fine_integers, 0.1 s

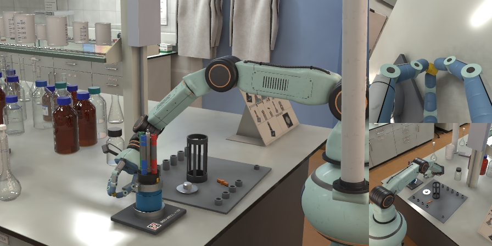R 617 276 837, -8 79 -61, 15 -59 -79, 12, tips 0 -12 146, 13 7 146, -13 8 146. Base. Camera -303 1311 1446, 52 -81 -27, -84 -54 1
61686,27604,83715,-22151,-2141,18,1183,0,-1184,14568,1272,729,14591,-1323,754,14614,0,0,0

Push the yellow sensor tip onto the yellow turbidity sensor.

61877,28017,83688,-21507,-1088,571,0,0,-712,14375,398,381,14189,-442,412,14209,-3,-16,1
